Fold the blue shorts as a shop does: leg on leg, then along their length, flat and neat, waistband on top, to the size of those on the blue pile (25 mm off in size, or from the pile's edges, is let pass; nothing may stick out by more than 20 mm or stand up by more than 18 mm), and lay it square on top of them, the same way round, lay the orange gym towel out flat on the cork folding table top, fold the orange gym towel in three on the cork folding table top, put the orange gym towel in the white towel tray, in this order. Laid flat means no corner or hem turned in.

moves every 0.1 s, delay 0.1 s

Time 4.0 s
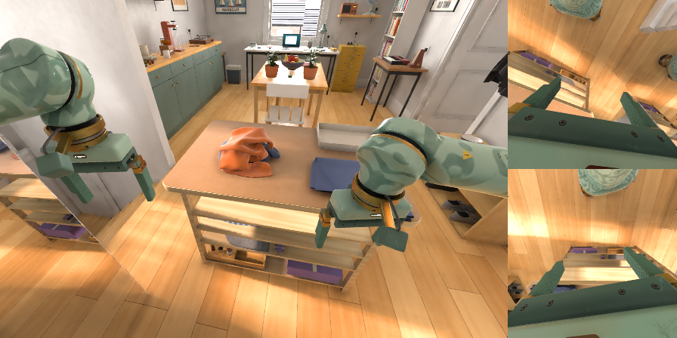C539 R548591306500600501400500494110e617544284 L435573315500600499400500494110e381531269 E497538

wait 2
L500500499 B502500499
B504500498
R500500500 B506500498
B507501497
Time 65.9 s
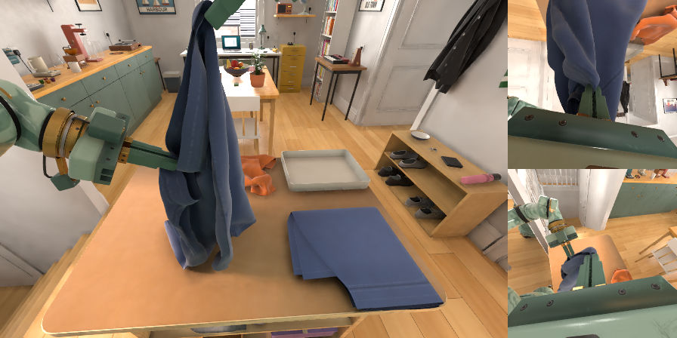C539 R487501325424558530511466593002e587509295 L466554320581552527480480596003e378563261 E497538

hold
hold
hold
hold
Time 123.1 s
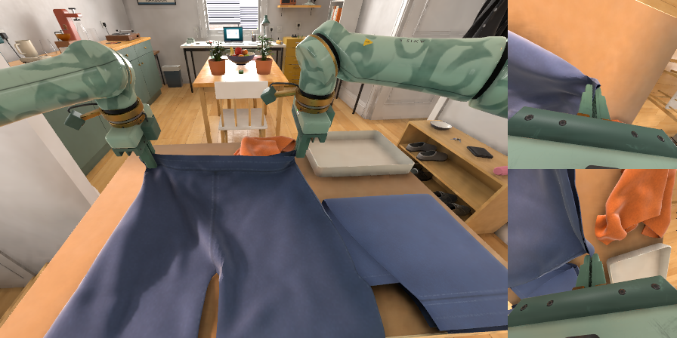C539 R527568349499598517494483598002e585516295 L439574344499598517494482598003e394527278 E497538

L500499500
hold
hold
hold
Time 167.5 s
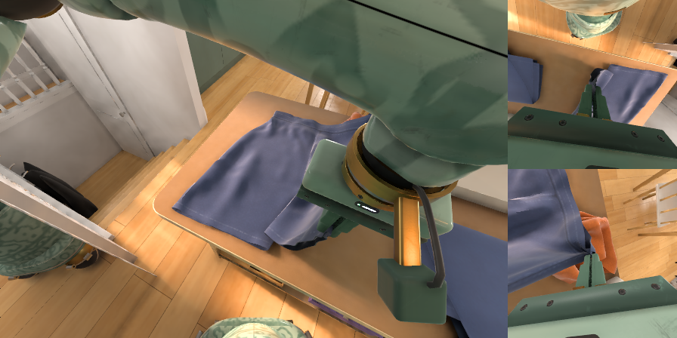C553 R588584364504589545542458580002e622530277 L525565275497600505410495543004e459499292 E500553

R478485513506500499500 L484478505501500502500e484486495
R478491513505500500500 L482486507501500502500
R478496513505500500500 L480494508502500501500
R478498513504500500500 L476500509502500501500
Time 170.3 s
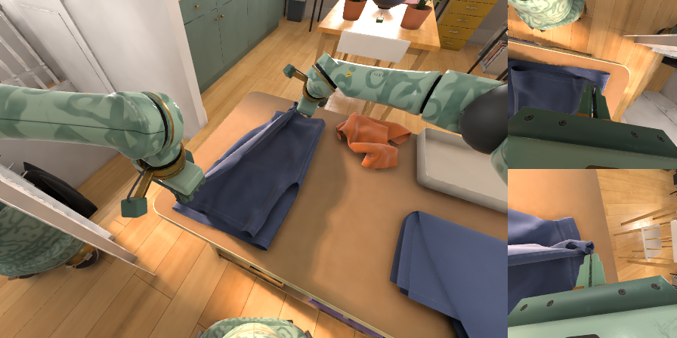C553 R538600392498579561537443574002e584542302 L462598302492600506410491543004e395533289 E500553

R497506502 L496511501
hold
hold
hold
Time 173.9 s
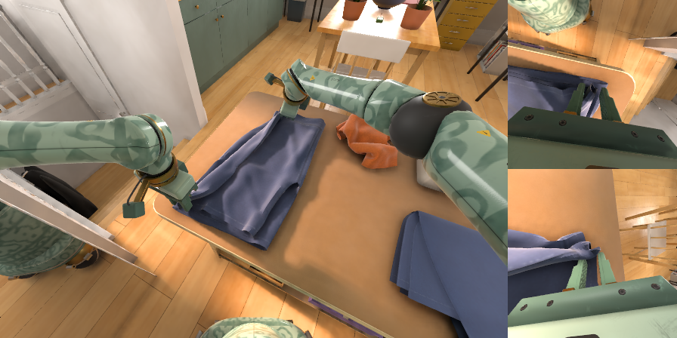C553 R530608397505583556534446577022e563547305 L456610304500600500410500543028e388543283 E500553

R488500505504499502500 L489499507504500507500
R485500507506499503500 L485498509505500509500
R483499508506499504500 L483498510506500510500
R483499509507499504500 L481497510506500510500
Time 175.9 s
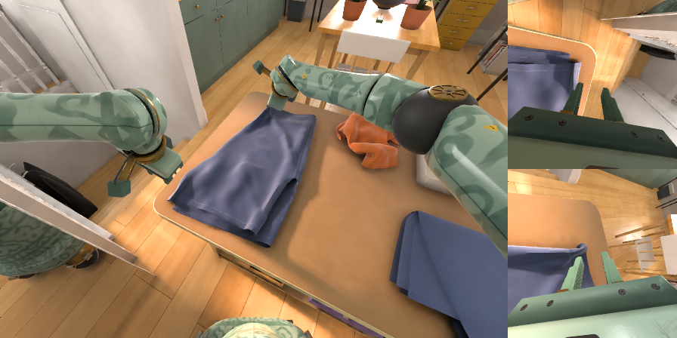C553 R518597400495572569537437568034e565544305 L445596318478595521414471541034e389533284 E500553

R510478482494501499500 L508479514501506500503
R512479479493501499500 L508481514501507501500
R514480477492502499505 L509481514501507501500
R517482475492502499500 L509482514501507501500
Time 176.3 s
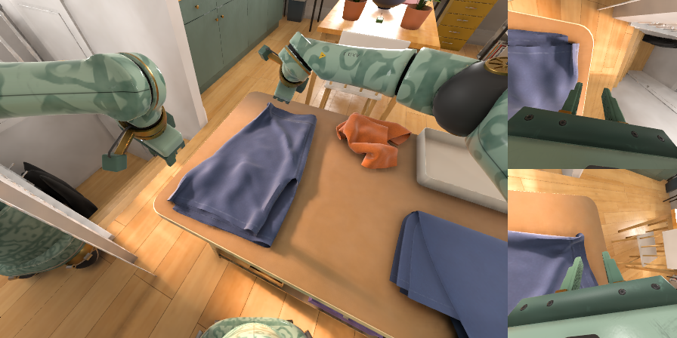C553 R523587392497577564537442572037e574535305 L448587325480595525417470548037e392529286 E500553

R518482472492501498500 L508483515501507500504
R520484470492501498500 L509485515501507500500
R522485468493502499505 L509487515501507501500
R524487465493502499500 L510489516501507501500
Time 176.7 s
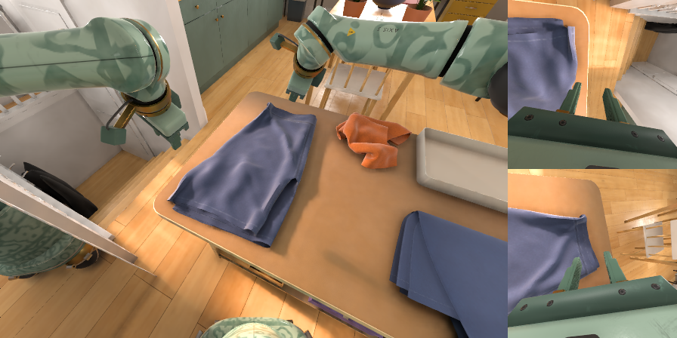C553 R531579381500583555538449577042e584527302 L452580331482595528423469556041e395526288 E500553

R526489463492502499500 L510491515501507500500
R525492464492502499500 L509493514501506500500
R523494468493501498503 L508495513501506500503
R518496475495501499500 L506498509501504500500
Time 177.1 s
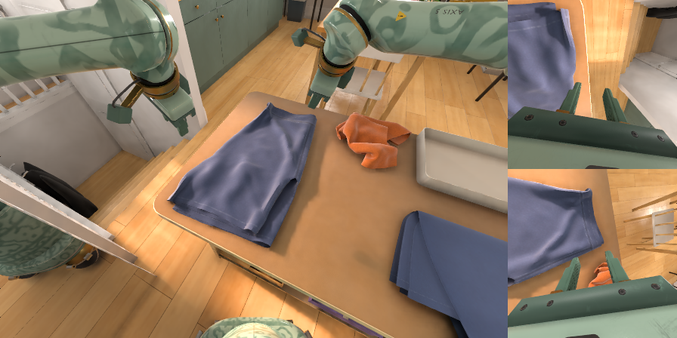C553 R541575366502588547539456581047e597521296 L456576338485594530429468563041e399526291 E500553

R511498483496501499500 L504499506501502500500
R505499492
R502500497499500500500 L500500500500501500500
hold
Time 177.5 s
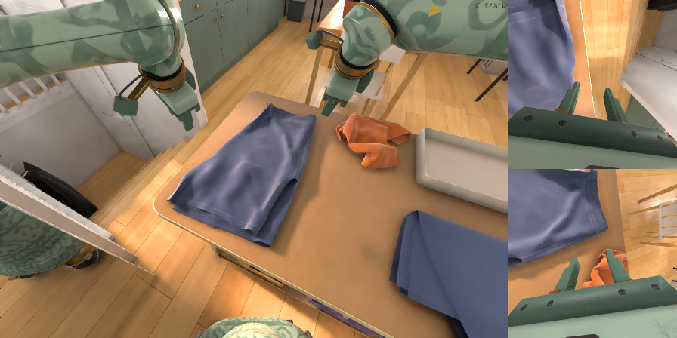C553 R547574358504591542539460583050e603519292 L458575342486594531432468566044e401527292 E500553

hold
hold
L500499500
R498499496 L500500499500501500500
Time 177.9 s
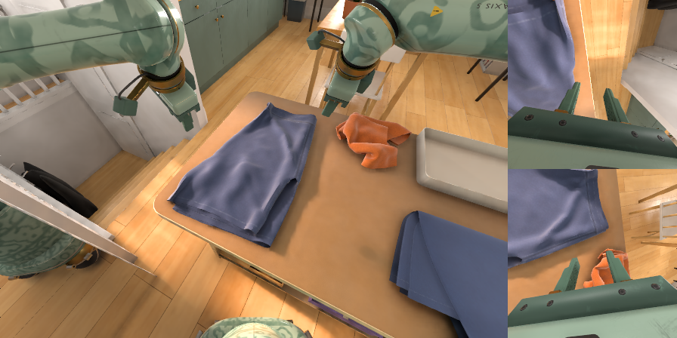C553 R547574358504591542539460583050e603519292 L458576341486594531433468566044e401527292 E500553

R494499489499500501500 L501501497499504500500
R489500479498499501503 L501503493497507501505
R484501470497498502500 L501505490496511501500
R480503464496498503505 L501507489496514501504
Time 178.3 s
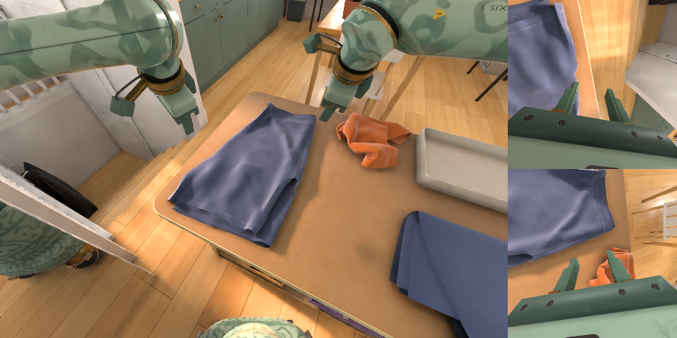C553 R544574352503592540539462584053e603518291 L458577340488595529438469573049e400528292 E500553

R478504462496499503500 L500508488495515501500
R477506461496499503503 L500510486494515501505
R477508462495498503500 L501510485494515501500
R477509463495498504503 L501511485495515501504
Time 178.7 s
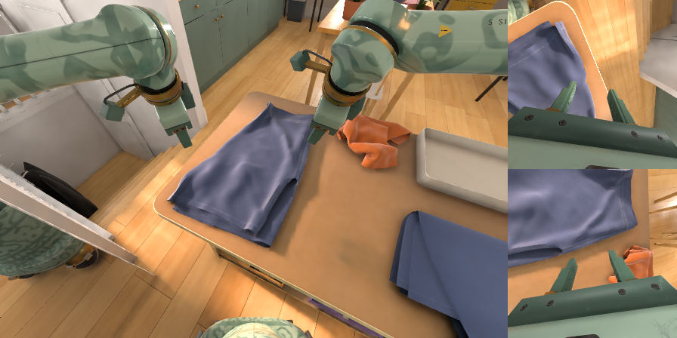C553 R534576335498594535539468587059e604518291 L458581334493597524457475587058e398531291 E500553

R477510464495498504500 L500511485495515501500
R476510466495498503500 L500512484494515501504e495514497
R477511467495498503500 L500513484494515501500
R477512468496498503504 L500514484495515500500
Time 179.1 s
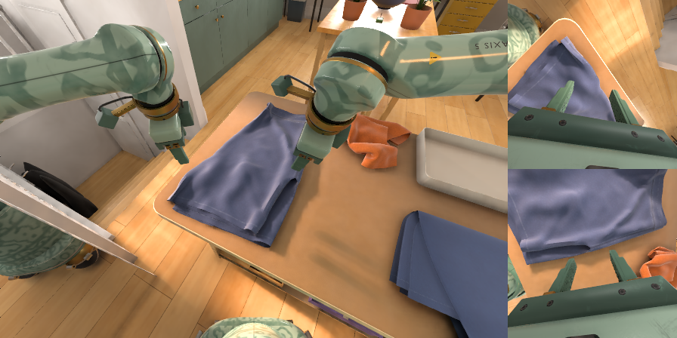C553 R524581320492596528537476590062e601521294 L459586328497598517479483596066e395536289 E500553

R477512469496499502500 L501513483496516500500
R477514471495499501500 L501514482496516499503
R476518473495500500500 L500515482497516498500
R475522475495500500500 L500517481497517498500
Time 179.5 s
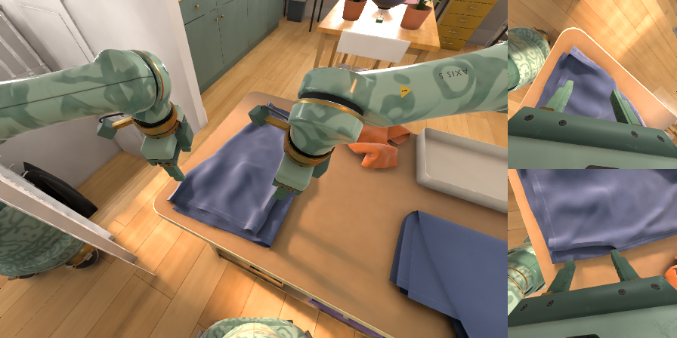C553 R514587307489597522536483592066e594525298 L459592320501599511503489599069e393541287 E500553

R474524476495500500500 L500517480497517497500
R475525478496500500500 L500517480497516497500
R476524481496500500500 L500517481498514498500
R481520486497500500503 L500513485498511498500
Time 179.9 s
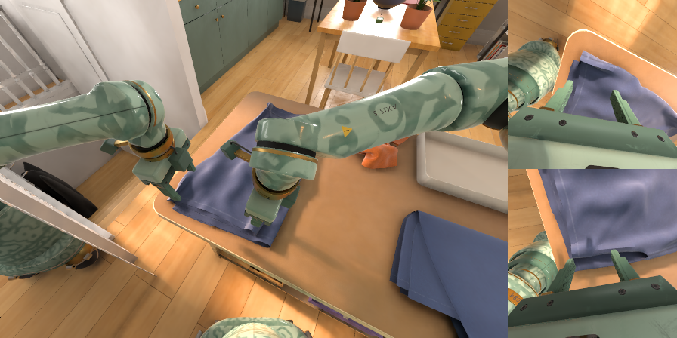C553 R503598297490598515537489592066e580532303 L459600312507600506527492596069e389548282 E500553

R487514491498500500500 L500509490499508499500
R493507494 L500505494499505500500
R497502497
hold
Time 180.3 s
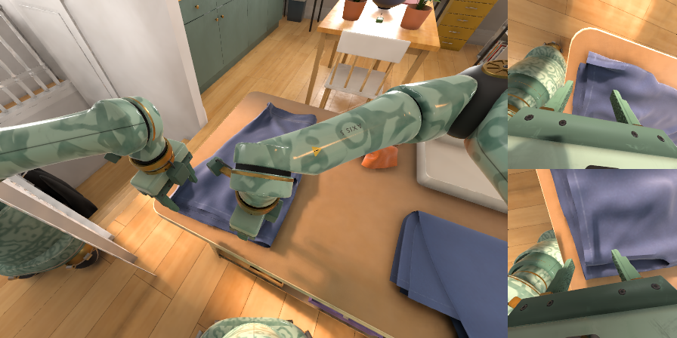C553 R498603293491599512537492593069e573537305 L459604308509600503537494593069e387552280 E500553

R500500500
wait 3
R500501500 L500502499
R500504500 L500504499
R500507500 L500507499
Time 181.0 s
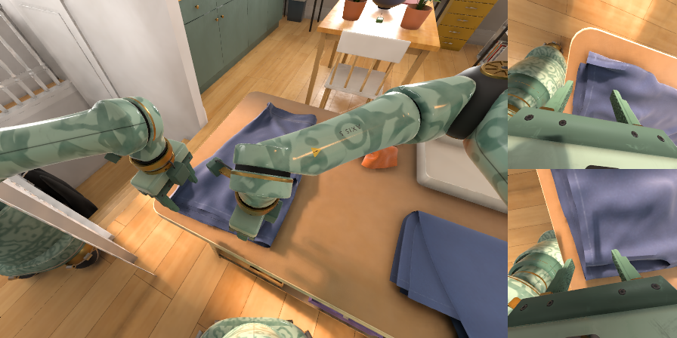C553 R498604293490599512537492593069e573537305 L459604308509600503537494593069e387552280 E500553

R499509500 L500509498
R499511500 L499510498
R499511500 L499510498
R499511500 L499510498
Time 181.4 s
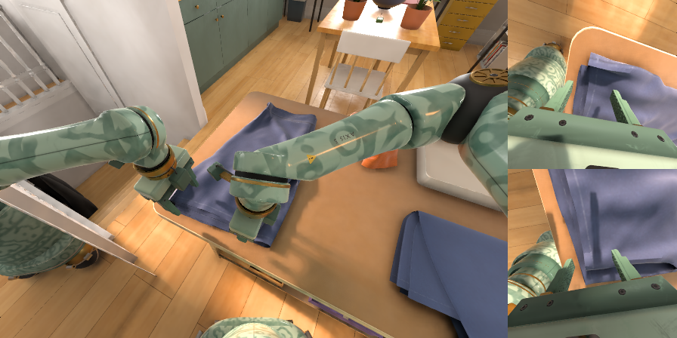C553 R498608294490599512537492593069e572540305 L459608307509600503537494593069e387555279 E500553

R499509500 L500509498
R499506500 L500506499
R500504499 L500504499
hold
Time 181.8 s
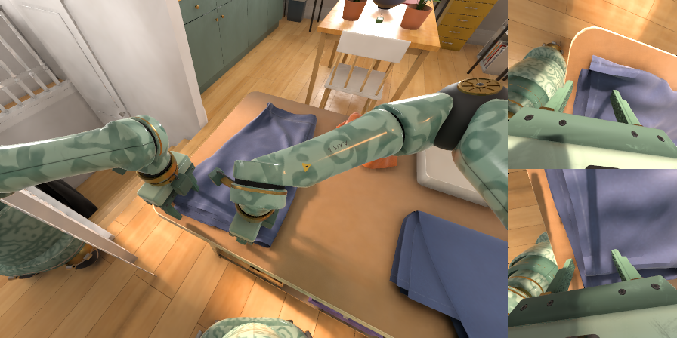C553 R497612294490599512537492593069e571542305 L459612307509600503537494593069e387557278 E500553

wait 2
R500500500 L500500500
hold
R500501499
R500501499 L500501499
hold
